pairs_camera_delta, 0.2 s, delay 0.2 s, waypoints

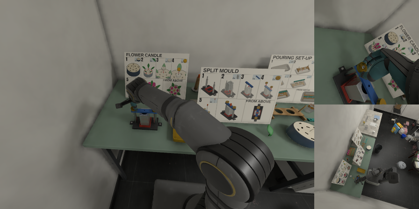R -114 16 600, 0 72 70, -34 -65 67, 19, tips 9 22 104, 20 56 105, 5 51 104. Base. Camera 553, 0 -72 -69

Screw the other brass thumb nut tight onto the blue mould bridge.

position x=-5 y=+0 z=-3 rotation rx=-0.2 ry=-0.1 rz=+0.0 grip=+1 thumb thumb_x=+0 thumb_y=-1 thumb_z=+0 index index_x=+0 index_y=+1 index_z=+0 middle middle_x=+0 middle_y=+1 middle_z=+0 | base forward=+0 left=+0 turn_left=+0.0
